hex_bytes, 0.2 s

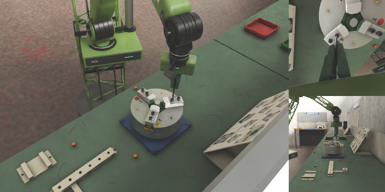R 125 641 664, 1 100 0, -98 1 21, 5. Base. Camera 838, 2 72 70, 100 -2 0

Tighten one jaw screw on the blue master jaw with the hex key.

8078088048007FB436FFF800800800
